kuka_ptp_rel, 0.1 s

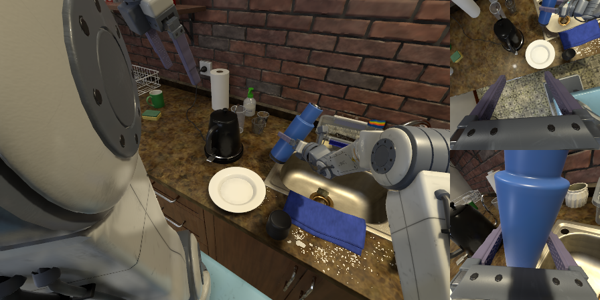R joints -21 55 87 143 40 48, 905 161 150, 67 68 -29, 55 -72 -42, 73. L joints 44 -17 90 15 87 125, 531 339 488, 41 3 -91, -20 -97 -12, 80. Torso joints 770. Camera 232 45 621, 65 40 -65, 53 -85 0

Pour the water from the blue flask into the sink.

R: PTP_REL {A1 1.73, A2 -1.48, A3 4.02, A4 -1.20, A5 2.78, A6 3.02}
R: GRIP(63.2)
